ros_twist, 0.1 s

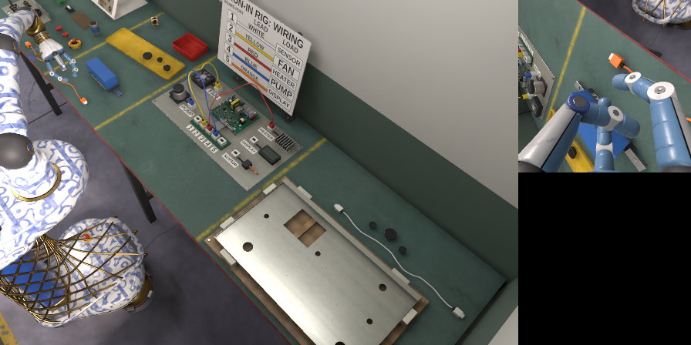R 380 366 917, 3 -71 -70, 4 70 -71, 31, tips 0 29 102, 17 10 146, -20 11 147. Base. Camera 88 -1070 2118, 37 41 -83, 74 -67 0

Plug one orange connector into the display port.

twist: {linear: {x: 0.001, y: -0.070, z: -0.108}, angular: {x: -0.04, y: 0.10, z: 0.03}}
gripper: {position: 0.031}
thumb: {thumb_x: 0.000, thumb_y: 0.000, thumb_z: 0.000}
index: {index_x: 0.000, index_y: 0.000, index_z: 0.000}
middle: {middle_x: 0.000, middle_y: 0.000, middle_z: 0.000}
cmd_vel: {linear: {x: 0.000, y: 0.000}, angular: {z: 0.00}}
